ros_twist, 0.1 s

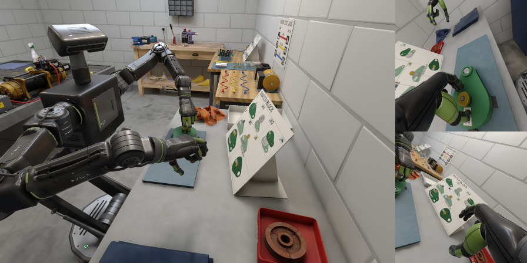R 521 -276 184, 32 31 -89, 62 65 45, 70, tips 15 5 125, 24 89 125, 6 89 125, -10 40 66, -21 39 59. L 417 127 73, -1 0 -100, -43 90 1, 54, tips 15 -12 124, 24 -82 125, 6 -82 125, -10 -40 66, -22 -39 60. Base. Camera 609 -768 575, -12 86 -50, 99 15 2

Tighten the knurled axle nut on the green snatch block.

right_twist: {linear: {x: 0.001, y: -0.003, z: -0.002}, angular: {x: 0.00, y: 0.00, z: 0.00}}
right_gripper: {position: 0.070}
right_thumb: {thumb_x: 0.000, thumb_y: 0.000, thumb_z: 0.000}
right_index: {index_x: 0.000, index_y: 0.000, index_z: 0.000}
right_middle: {middle_x: 0.000, middle_y: 0.000, middle_z: 0.000}
right_ring: {ring_x: 0.000, ring_y: 0.000, ring_z: 0.000}
right_little: {little_x: 0.000, little_y: 0.000, little_z: 0.000}
left_twist: {linear: {x: 0.002, y: 0.002, z: -0.005}, angular: {x: -0.01, y: 0.02, z: 0.92}}
left_gripper: {position: 0.055}
left_thumb: {thumb_x: 0.000, thumb_y: 0.000, thumb_z: 0.000}
left_index: {index_x: 0.000, index_y: 0.000, index_z: 0.000}
left_middle: {middle_x: 0.000, middle_y: 0.000, middle_z: 0.000}
left_ring: {ring_x: 0.000, ring_y: 0.000, ring_z: 0.000}
left_little: {little_x: 0.000, little_y: 0.000, little_z: 0.000}
cmd_vel: {linear: {x: 0.000, y: 0.000}, angular: {z: 0.00}}
